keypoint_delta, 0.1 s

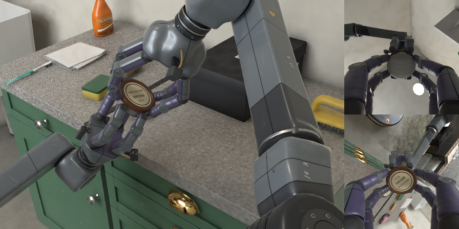R -81 429 739, -55 81 19, -83 -55 -9, 60, tips 23 -40 175, 22 39 175, -22 40 175, -22 -40 175. L -94 448 744, 56 -81 -19, 3 -21 98, 51, tips 23 34 175, 22 -37 176, -22 -37 176, -22 36 176. Camera 658, -2 54 84, 100 4 0

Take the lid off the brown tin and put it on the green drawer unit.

R506492498487491500512508502t499529491i500456484m500457484r500543485 L498503501500502485501496514t499472490i501544482m501543483r501456482
